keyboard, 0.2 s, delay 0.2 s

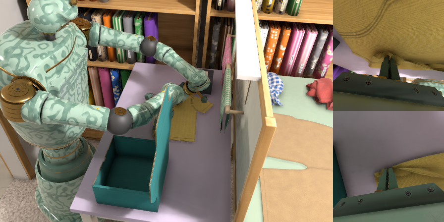R -46 919 931, -34 94 5, 16 1 99, 4. L 47 914 1106, -47 82 33, -57 0 -82, 4. Base. Camera 944, 0 66 75, 100 0 0

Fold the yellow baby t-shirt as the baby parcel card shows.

R> a1 r1 l1 x4 L> a2 r4 q2 l1 x4
